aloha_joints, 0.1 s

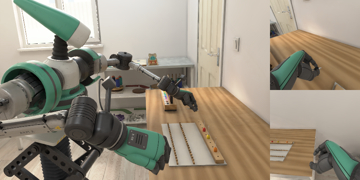R joints -32 87 51 98 118 -57 13, 512 -388 211, 1 60 -80, 100 -3 -1, 13, tips 15 27 124, 15 67 126, 6 44 74, -10 41 66, -21 39 60. L joints 93 70 -101 107 30 -64 138, 608 359 53, 53 -22 -82, -39 -92 -1, 1, tips 16 -35 125, 16 -59 126, 7 -44 66, -10 -40 59, -21 -41 53. Torso joints 201. Base. Camera 603 -880 522, -24 93 -28, 97 24 -5
[1.631, 1.213, -1.756, 1.870, 0.532, -1.120, 2.401, 0.02, 0.016, -0.035, 0.125, 0.016, -0.059, 0.126, 0.007, -0.044, 0.066, -0.010, -0.040, 0.059, -0.021, -0.041, 0.053, -0.566, 1.516, 0.897, 1.706, 2.051, -0.993, 0.235, 0.14, 0.015, 0.027, 0.124, 0.015, 0.067, 0.126, 0.006, 0.044, 0.074, -0.010, 0.041, 0.066, -0.021, 0.039, 0.060, 0.201, 0.000, 0.000, 0.000]

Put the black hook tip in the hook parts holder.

[1.696, 1.205, -1.728, 1.875, 0.613, -1.201, 2.204, 0.00, 0.016, -0.039, 0.123, 0.017, -0.053, 0.124, 0.007, -0.044, 0.067, -0.010, -0.041, 0.059, -0.021, -0.041, 0.053, -0.567, 1.517, 0.896, 1.705, 2.053, -0.992, 0.234, 0.14, 0.015, 0.027, 0.124, 0.015, 0.066, 0.125, 0.006, 0.044, 0.074, -0.010, 0.041, 0.066, -0.021, 0.039, 0.060, 0.201, 0.000, 0.000, 0.000]
